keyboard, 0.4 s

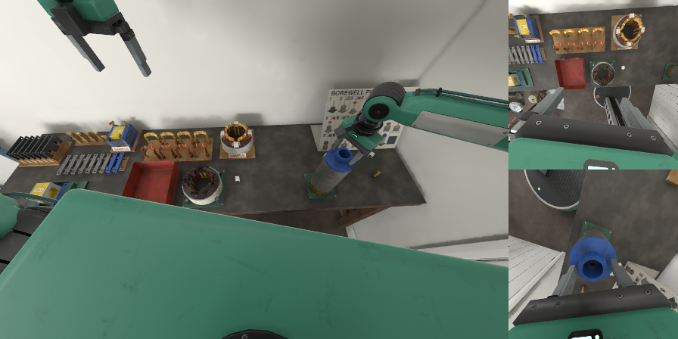R 311 479 341, 1 100 -1, -54 1 84, 65. L -307 219 400, 0 100 0, 98 0 -18, 110. Base. Camera 744, 0 86 50, 100 0 0

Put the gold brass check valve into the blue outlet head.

R> d36 r29 w7 k1 q24 j1
